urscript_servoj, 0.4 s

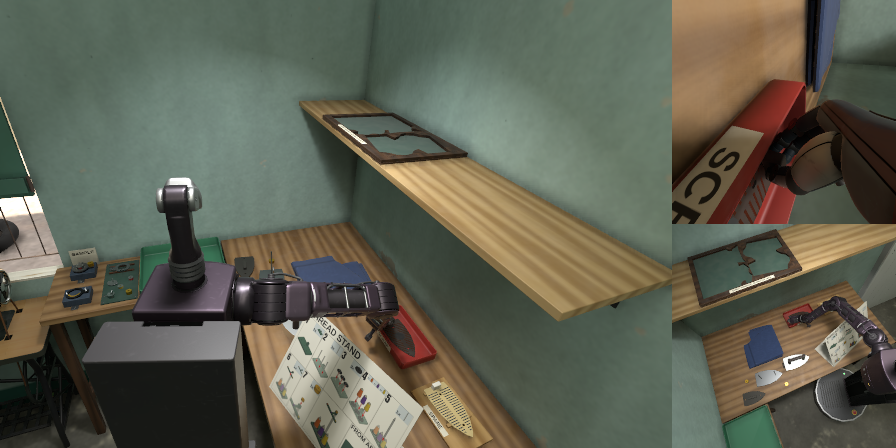R joints 52 71 -110 67 -37 -25 92, 431 -582 23, 19 -70 -69, 96 29 -3, 9, tips 13 29 104, 21 51 106, 5 51 105, -9 36 47, -18 35 43. Torso joints 748. Base. Camera -566 -212 1048, 85 -11 -51, -9 -99 8
servoj([0.9075, 1.2369, -1.9224, 1.1757, -0.6372, -0.4420, 1.6140])
rq_move(226)
set_thumb([0.013, 0.029, 0.104])
set_index([0.021, 0.051, 0.106])
set_middle([0.005, 0.051, 0.105])
set_ring([-0.009, 0.036, 0.047])
set_little([-0.018, 0.035, 0.043])
set_torso([0.748])
set_base([0.000, 0.000, 0.0000])

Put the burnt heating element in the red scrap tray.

servoj([0.9080, 1.2362, -1.9241, 1.1748, -0.6350, -0.4403, 1.6115])
rq_move(185)
set_thumb([0.013, 0.021, 0.105])
set_index([0.021, 0.058, 0.106])
set_middle([0.005, 0.058, 0.105])
set_ring([-0.009, 0.036, 0.048])
set_base([0.000, 0.000, -0.0001])
